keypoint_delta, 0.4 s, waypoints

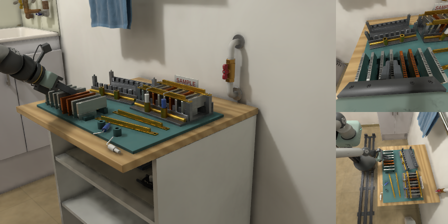R -332 331 1156, 59 58 56, 69 0 -72, 9. Base. Camera 400, -1 34 94, 100 2 0

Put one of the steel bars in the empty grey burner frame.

R521443499494496507483498521 B500500500
